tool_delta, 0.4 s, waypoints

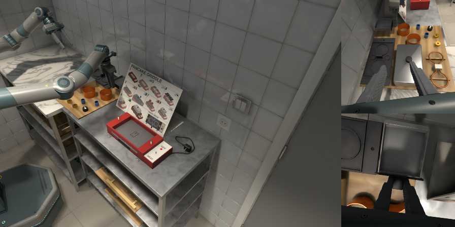R -350 895 1330, 10 99 10, 74 -1 -67, 23. L -676 723 1535, 60 71 -38, -53 -1 -85, 56. Base. Camera 981, 3 65 76, 100 -5 0

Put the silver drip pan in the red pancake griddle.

R445507405500500500477 L500500500500500500500 B500500500
